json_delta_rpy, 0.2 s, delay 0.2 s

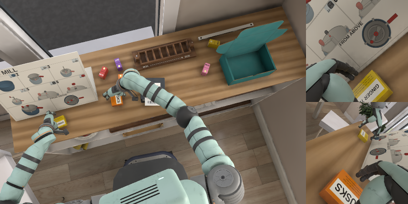R 513 99 38, 0 0 -100, 0 100 0, 77, tips 13 -5 104, 18 84 105, 3 84 105. L 439 403 36, 0 0 -100, -97 -24 0, 74, tips 13 4 105, 18 -83 105, 4 -82 105. Base. Camera 175 -24 1172, 24 -5 -97, -18 -98 0

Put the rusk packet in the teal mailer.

{"right": {"position": {"x": 0.1, "y": 0.4, "z": -4.2}, "grip": 0.96}, "left": {"position": {"x": -0.1, "y": 0.1, "z": -4.2}}}
